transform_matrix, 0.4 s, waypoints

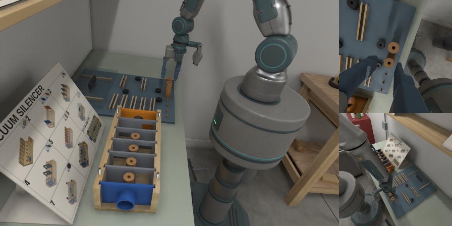R 385 -175 128, 0 0 -100, -99 -12 0, 44. Base. Camera 353 820 621, 2 -81 -58, -98 -12 14
matrix: 0.124 -0.992 0.003 0.385 -0.992 -0.124 0.003 -0.175 -0.002 -0.003 -1.000 0.128; gripper: 0.044
base: 0.000 0.000 0.000

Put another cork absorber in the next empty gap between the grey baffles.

matrix: 0.124 -0.992 0.003 0.388 -0.992 -0.124 0.002 -0.173 -0.001 -0.003 -1.000 0.079
